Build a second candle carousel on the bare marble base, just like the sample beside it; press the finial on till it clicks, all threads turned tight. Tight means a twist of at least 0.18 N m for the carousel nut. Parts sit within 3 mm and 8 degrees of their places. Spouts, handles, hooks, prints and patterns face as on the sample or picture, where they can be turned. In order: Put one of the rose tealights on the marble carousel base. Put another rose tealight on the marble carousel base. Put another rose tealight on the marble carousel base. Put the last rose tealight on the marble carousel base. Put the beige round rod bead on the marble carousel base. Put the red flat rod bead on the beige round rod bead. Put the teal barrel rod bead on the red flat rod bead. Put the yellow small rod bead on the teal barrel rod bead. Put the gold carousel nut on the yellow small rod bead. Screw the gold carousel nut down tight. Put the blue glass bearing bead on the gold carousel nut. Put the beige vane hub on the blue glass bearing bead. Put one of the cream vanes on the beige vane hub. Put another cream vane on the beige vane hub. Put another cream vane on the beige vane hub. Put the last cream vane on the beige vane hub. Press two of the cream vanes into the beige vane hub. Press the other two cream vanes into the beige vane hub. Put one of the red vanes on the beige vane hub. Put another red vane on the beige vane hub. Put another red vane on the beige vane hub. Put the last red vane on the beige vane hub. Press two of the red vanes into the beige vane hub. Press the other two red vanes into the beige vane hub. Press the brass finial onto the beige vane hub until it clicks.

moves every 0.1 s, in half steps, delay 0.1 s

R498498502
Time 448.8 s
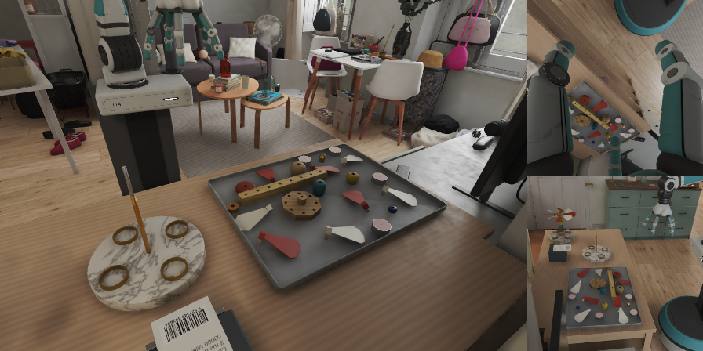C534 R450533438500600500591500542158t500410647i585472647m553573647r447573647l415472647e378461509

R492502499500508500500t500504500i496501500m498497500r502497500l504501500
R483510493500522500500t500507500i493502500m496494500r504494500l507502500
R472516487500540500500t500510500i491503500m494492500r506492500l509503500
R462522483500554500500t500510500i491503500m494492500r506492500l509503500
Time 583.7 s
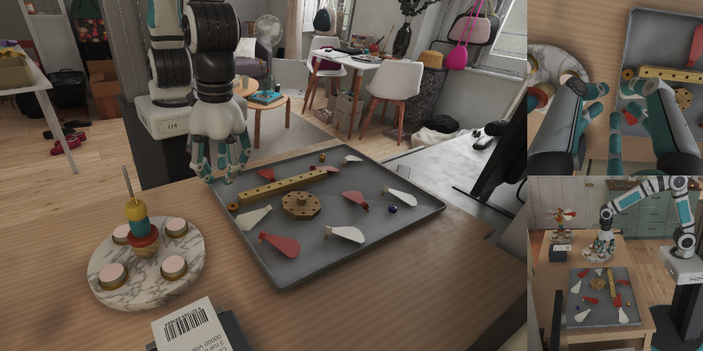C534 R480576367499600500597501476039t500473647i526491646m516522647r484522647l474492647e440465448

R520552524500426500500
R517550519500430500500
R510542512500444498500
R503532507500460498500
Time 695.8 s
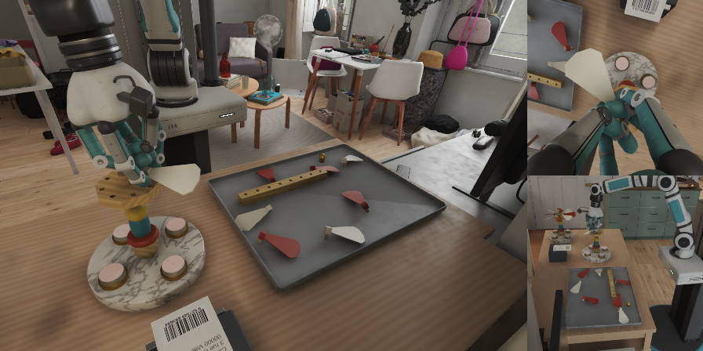C534 R457555334517599497403517517025t500529599i512497647m505485615r496483614l488496647e433470434

R500504502
hold
R498500502
hold
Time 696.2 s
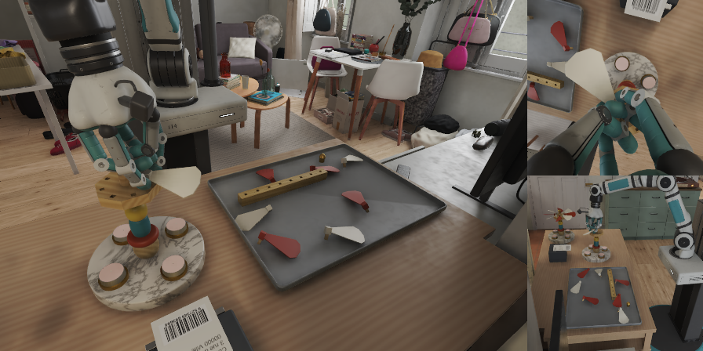C534 R457556334517599497403517517025t500529599i512497647m505485615r496483614l488496647e433470434

hold
hold
R500500502
R500502502
R500504502
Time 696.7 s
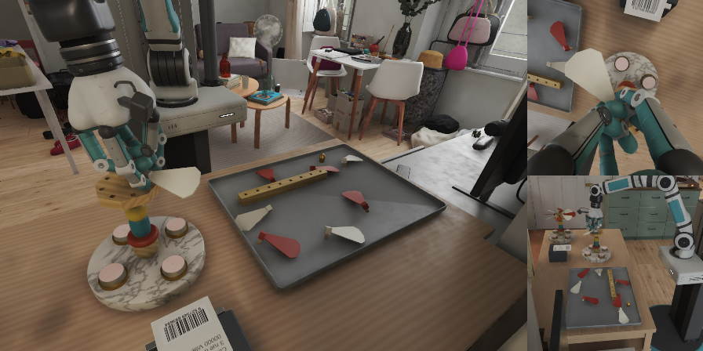C534 R457557334517599497403517517025t500529598i512497647m505485615r496483614l488496647e433470434

hold
R498502502
hold
hold
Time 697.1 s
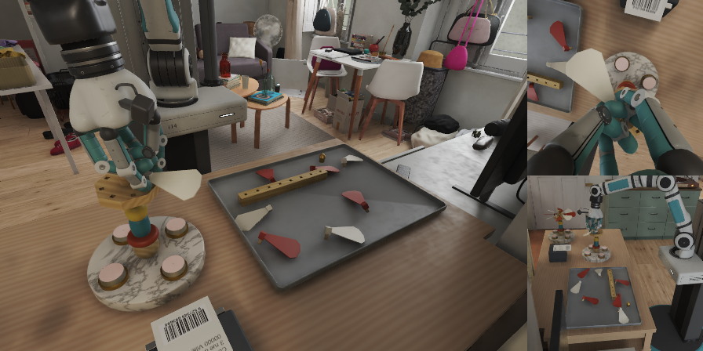C534 R457557334517599497403517517025t500529599i512497647m505485615r496483614l488496647e433470434

Ri500499499r517499481l500500499
Ri507497500l493498500
Ri512496500l488496500
Ri512496500l488496500
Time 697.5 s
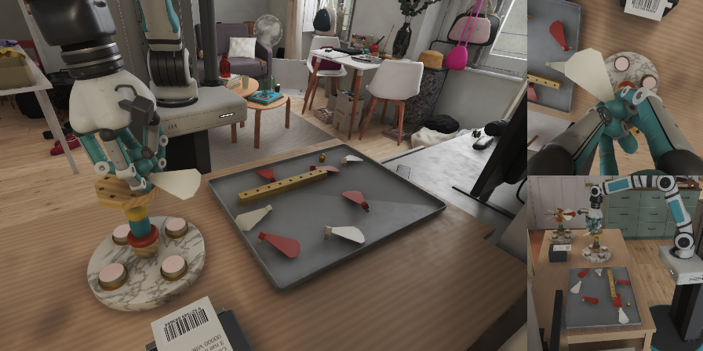C534 R457558334517599497403517517025t500529598i515495647m505485615r496483614l485495647e433470434

Ri504499501l495498501
Ri498501501l502500501
Ri496501500l504501500
Ri495502499l506502499
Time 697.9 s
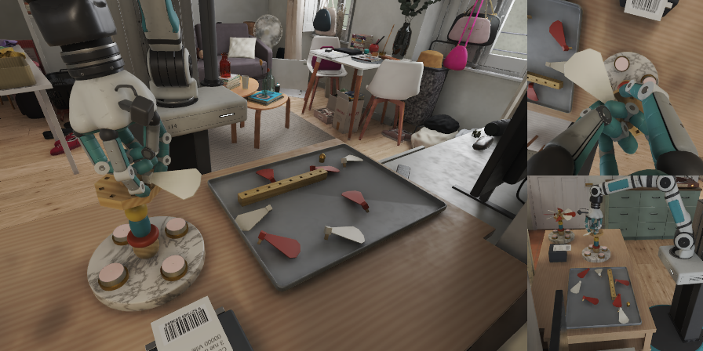C534 R457557334517599497403517517025t500529599i521493648m505485615r496483614l479493648e433470434

Ri493503498l507503498
Ri491504496l506503498
Ri491505495l501500500
Ri491506494l497499501
